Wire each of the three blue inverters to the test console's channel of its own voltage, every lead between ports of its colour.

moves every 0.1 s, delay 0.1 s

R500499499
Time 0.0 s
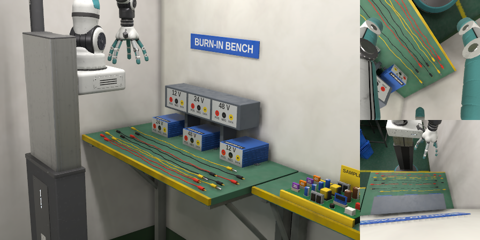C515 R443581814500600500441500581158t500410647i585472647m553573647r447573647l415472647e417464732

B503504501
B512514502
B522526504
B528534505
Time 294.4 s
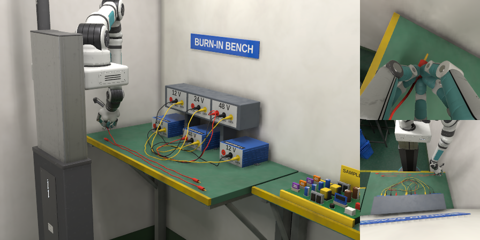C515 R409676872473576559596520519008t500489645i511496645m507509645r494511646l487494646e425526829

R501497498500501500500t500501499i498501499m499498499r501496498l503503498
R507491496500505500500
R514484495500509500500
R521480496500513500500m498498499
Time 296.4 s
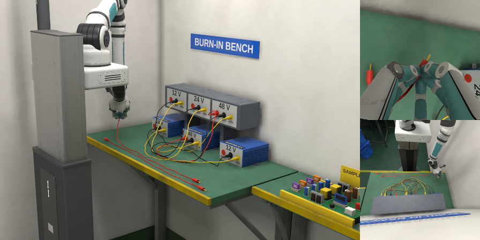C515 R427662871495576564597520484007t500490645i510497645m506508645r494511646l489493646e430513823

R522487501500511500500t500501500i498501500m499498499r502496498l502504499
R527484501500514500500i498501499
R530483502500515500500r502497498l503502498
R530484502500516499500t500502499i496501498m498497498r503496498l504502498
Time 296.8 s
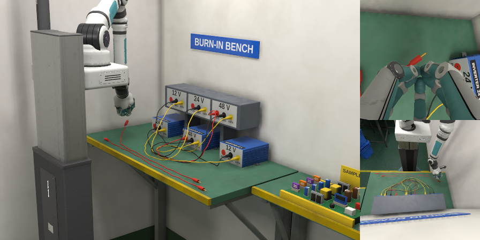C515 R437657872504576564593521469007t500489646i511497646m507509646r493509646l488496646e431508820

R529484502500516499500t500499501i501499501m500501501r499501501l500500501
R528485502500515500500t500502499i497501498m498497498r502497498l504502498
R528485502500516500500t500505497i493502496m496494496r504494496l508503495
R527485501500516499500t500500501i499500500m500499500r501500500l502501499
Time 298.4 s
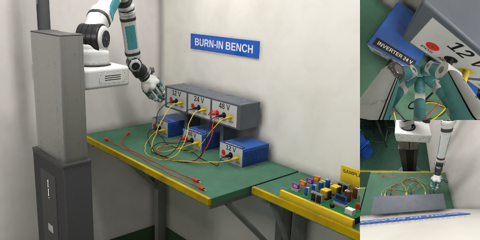C515 R482640874553577536534520408008t500488647i512496647m507510647r493510647l488496648e436499813

hold
hold
hold
R491505499500496500500t500499500i501500500m501500500r500501500l500500499
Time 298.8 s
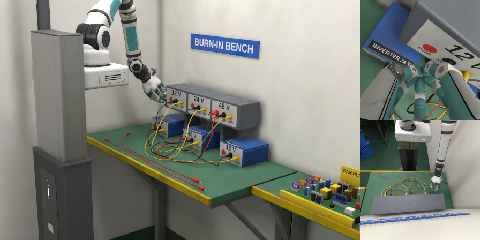C515 R483641875554576535532520408008t500488647i512496647m507510647r493510647l488496648e437500813

R481511499500493500500t500495500i504499500m503503500r498504500l496499499
R472516498500490500500t500492500i507498500m504506500r495506500l493498500
R465520498501487500500t500492500i507498500m504506500r495506500l493498500
R460525497500485500500i505498500
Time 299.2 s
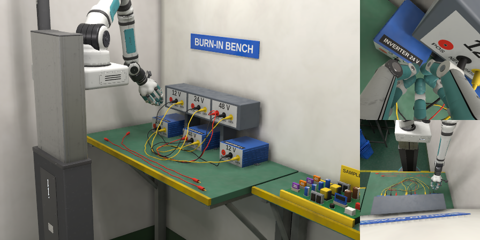C515 R476645875550576540541520411015t500484647i515495647m509512647r491512647l485495647e434502815

R458526498500484500500r498503500
R457526497500484501500
R457526497500484501500
R457526498501484500500
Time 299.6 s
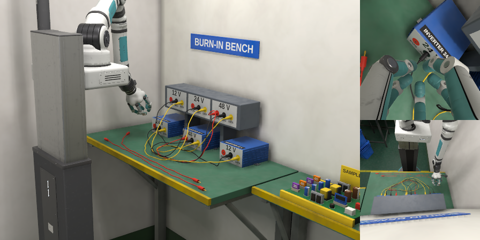C515 R457657875540577551561519423026t500479647i520494647m512516647r488517647l480494647e428509822

R458525498501484500500
R461524498500485501500
R465521498500487501500
R473516498500490501500
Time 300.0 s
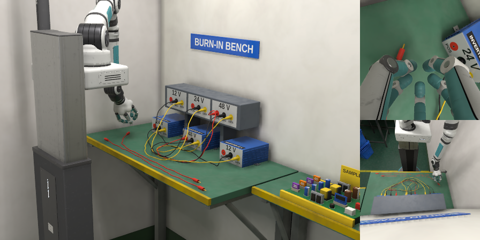C515 R438669875526577559577520440026t500479647i520493647m512517647r487517647l480494647e421520827

R482510498500493500500
R491505498500496500500
R497501498
hold
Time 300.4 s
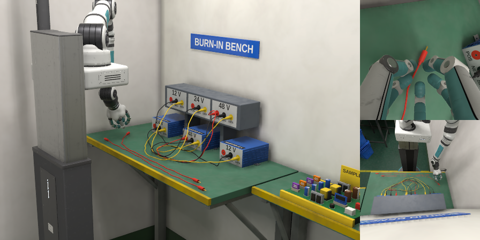C515 R429674875520577561584520449026t500479647i520493647m512517647r487517647l480494647e417525829

hold
R502500504501499500500
R503503510501498500500
R506507513500498500500
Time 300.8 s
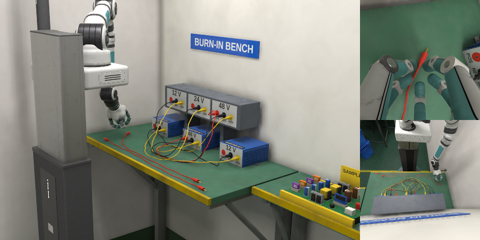C515 R429675876519576562584520450026t500479647i520493647m512517647r487517647l480494647e417525829

R509510514500498500500
R511515513500498500500
R510518511
R507518508500499500500
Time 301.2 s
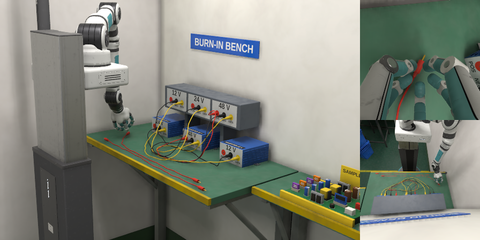C515 R433681883517577562586520452026t500479647i520493647m512517647r487517647l480494647e421531831

R504515504
R502511501
R501508499t500502500i498501500m498498500r502498500l502501500
R500505498t500506500i495502500m497495500r504495500l506502500
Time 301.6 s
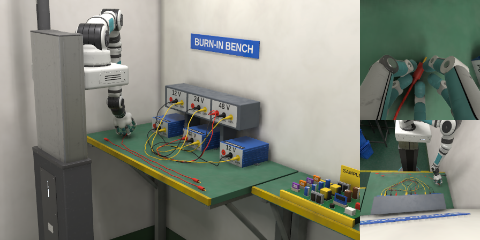C515 R435687885517577562586520453026t500479647i520493647m512517647r487517647l480494647e423538832

Rm497495500l505502500
R499501498t500506500i495502500m496495499r502496500l504502500
R499501498t500505500i495502500m497496500r499499500l500501500
R499501498t500502499i498501499m498498499r500497499l502502499
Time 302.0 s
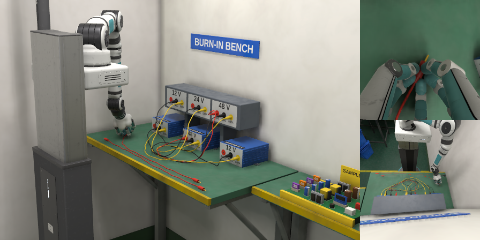C515 R435689884517577562586520453013t500486647i515495647m508511647r493513647l487494647e424539832

Rt500503497i494502496m496495496r502493496l506504496
R500498498t500503497i494502496m496494495r503492496l507504496
R500493498t500504497m496494496r503492496l507504496
R500487498t500504499
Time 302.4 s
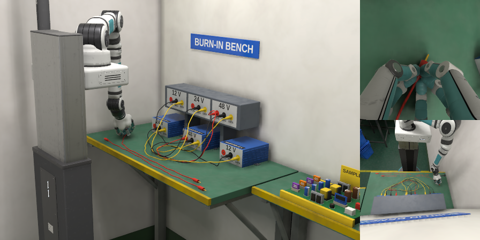C515 R435689884517577562586520453008t500488645i511496645m505508645r495512645l489494646e423540832

R500484499i496502498m498496498l506504497
R500483499
R500484499t500503498
R500490499
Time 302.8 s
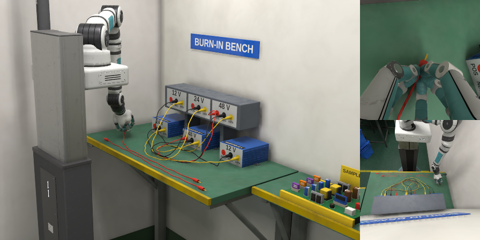C515 R435682884517577562586520453007t500489646i511496645m506508645r495512645l489494646e423534831

Rm497496498
Rl507504496
hold
R500498498t500504498i495502497m497496497
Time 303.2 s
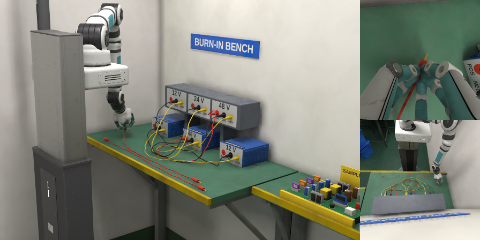C515 R435681884517577562586520453007t500489645i510496645m506508645r495512646l489494646e423532831

R503491495500502500500
R507484491500504500500
R512476488501506500500
R517471487501508500500
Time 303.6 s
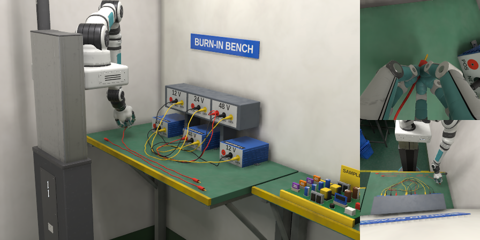C515 R437676882519577561584520449006t500489645i510496645m505507645r495512646l489495646e424528830

R521469488501510500500
R523469490501511500500
R525469492501512499500
R527470493501513499500
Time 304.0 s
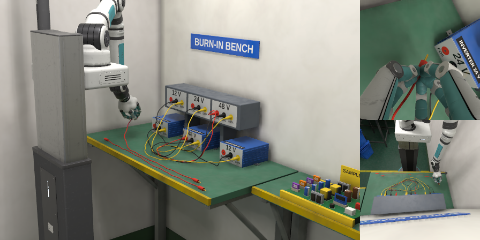C515 R447663877528576559575521437006t500489645i510496645m505507645r495512646l489495646e427516825

R527471494501513499500
R528472494500513499500
R528473495500514499500l506503497
R528474495501515499500
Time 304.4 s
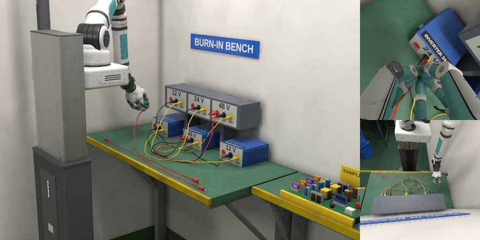C515 R460650875540575553561521424006t500489645i510496645m505507645r494511646l489495646e430505819

R528476495501515499500t500500501i501500502m501502502r498501501l498500501
R528479496500515499500t500500501i500501500m500500501r500497499l502502499
R529484498500514499500t500501499i498501499m499499499r501496498l503502498
R529490501500513499500t500501500i499501500m500500501r499500500l499500500
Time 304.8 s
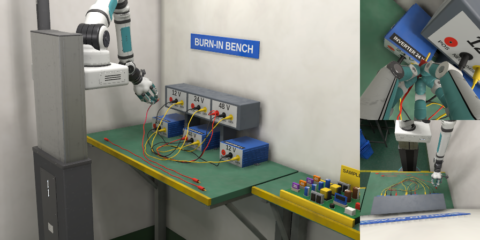C515 R473641873552574543543521412009t500488646i512496646m506509646r492512646l488496646e432498814

R524497504500509500500t500503499i496501498m498497498r502496498l504502498
R517503505500504500500t500503499
R509503502
R502501499
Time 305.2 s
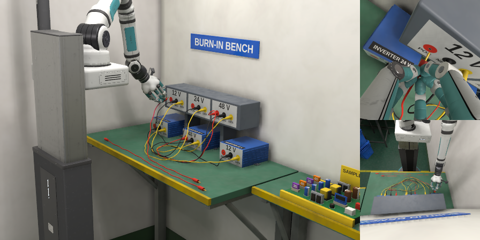C515 R483641875556574537533521408008t500489646i511496646m505508646r492512646l488496646e435500814

R499499499
hold
hold
R501499499499500502500
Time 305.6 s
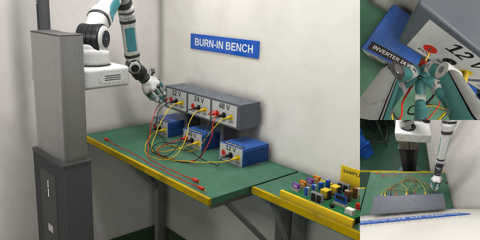C515 R483641875556574537533521408007t500489646i511496646m505508646r492512646l488496646e436500814

R501498499497500505500
R502497498496499507500
R502498498495498508500
R502498499495499508500
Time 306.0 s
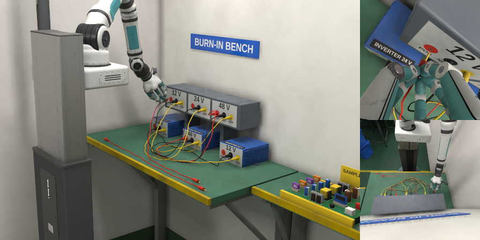C515 R483641875550580533532519407007t500489646i511496646m505508646r492512646l488496646e437499812

R501497500496499506500
R500498499
hold
hold
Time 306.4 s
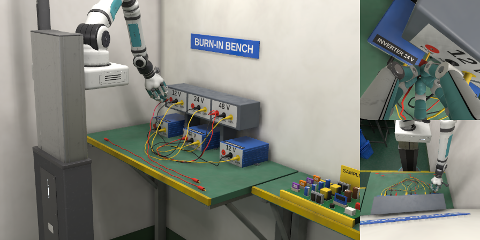C515 R483640875544585530533516407007t500489646i511496646m505508646r493512646l488496646e439497811

hold
R500497495
R501495492
hold
R500498497
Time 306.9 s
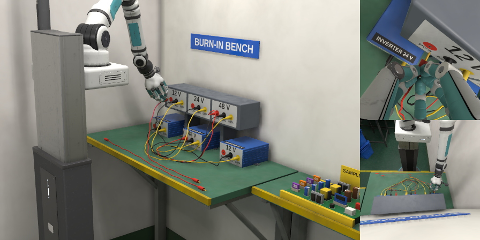C515 R484639874544585530533516407007t500489646i511496646m505508646r493512646l488496646e439496810

hold
hold
R500499500499502502500
R500500501497503505500
R500502502497502505500
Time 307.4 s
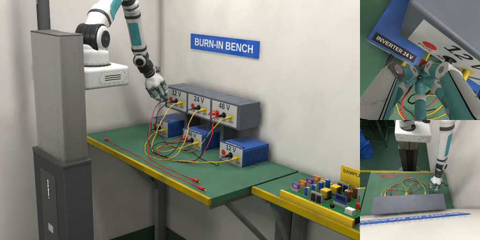C515 R483639874542586528530516406007t500489646i511496646m505508646r493512646l488496646e439496810

R500503503498502504500
R500502501
hold
R500499498500500501500
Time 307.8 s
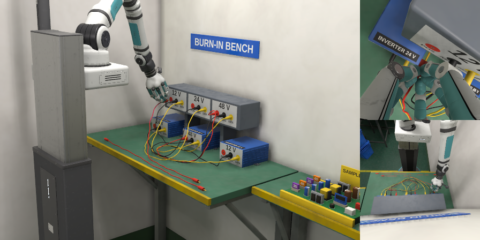C515 R483641875539589525527514405007t500489646i511496646m505508646r493512646l488496646e440498810

hold
R500499498500500500500
hold
R501501500500501499500
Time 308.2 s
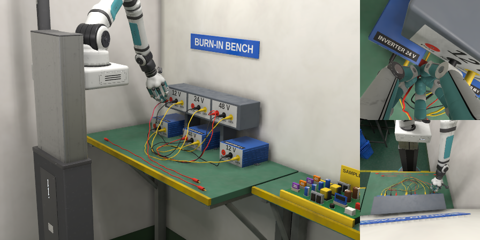C515 R484641875538589525527514405007t500489646i511496646m505508646r493512646l488496646e440498810

R503502501500502499500
R503501501
R503499500500501500500
R503498500
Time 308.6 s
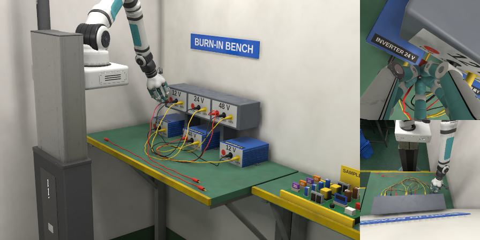C515 R485642876539589523526514404007t500489646i511496646m505508646r493512646l488496646e441499811

R502498500
R502499500501500497500
R503499501503500495500
R504498502505500493500
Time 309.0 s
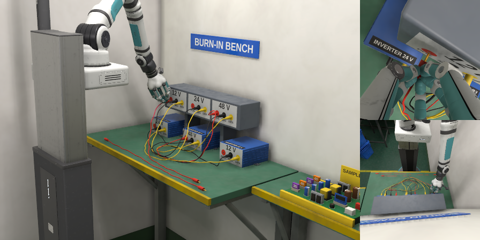C515 R486642877542588524526514404008t500489646i511496646m505508646r492512647l487496647e441499812

R504497501505500491500
R504497502506500490500l506501497
R503497501506500491500
R503496502504500494500t500500501i500500501m501501501r500500501l501500500
